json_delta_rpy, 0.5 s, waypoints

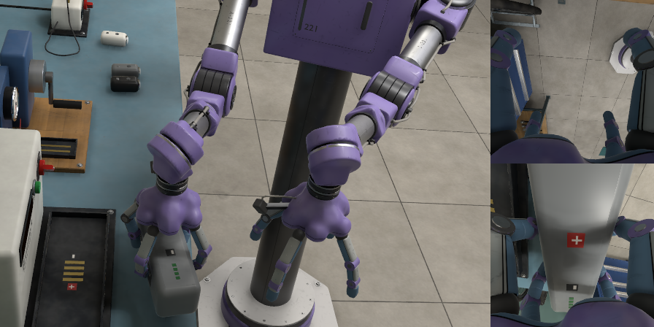R 743 -243 78, 1 0 -100, 25 97 0, 105, tips 0 -64 178, 63 10 178, 7 61 178, -60 -9 178. L 755 32 163, 0 0 -100, -40 -92 0, 195, tips 0 110 179, 110 0 179, 0 -110 179, -110 0 179. Camera 1765 -33 1136, -79 -6 -61, -19 97 14

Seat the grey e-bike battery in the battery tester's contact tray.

{"right": {"position": {"x": 5.2, "y": -14.4, "z": 12.1}, "rotation": {"roll": 0.3, "pitch": -0.4, "yaw": -0.6}, "grip": 0.46, "thumb": {"thumb_x": 0.0, "thumb_y": 30.2, "thumb_z": -9.2}, "index": {"index_x": -42.8, "index_y": -9.6, "index_z": -14.8}, "middle": {"middle_x": -7.0, "middle_y": -41.1, "middle_z": -14.8}, "ring": {"ring_x": 40.5, "ring_y": 8.9, "ring_z": -14.8}}, "left": {"position": {"x": -0.6, "y": 0.1, "z": 0.7}, "rotation": {"roll": 0.0, "pitch": -0.1, "yaw": 0.0}}}
